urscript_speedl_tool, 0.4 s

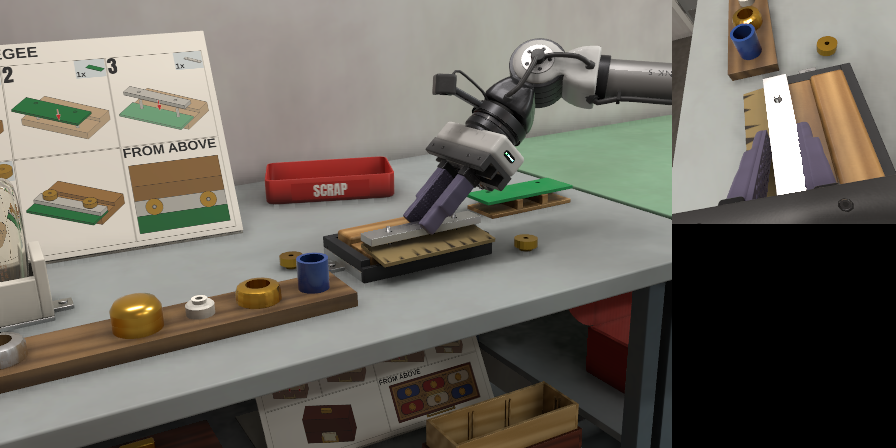R 89 271 844, -66 68 -32, -44 0 90, 25. Base. Camera 1128, -2 31 95, 100 5 0

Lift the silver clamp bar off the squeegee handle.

speedl(in_tool([0.061, -0.015, -0.053, 0.00, 0.00, 0.00]), a=5)
rq_move(222)
set_base([0.000, 0.000, 0.000])
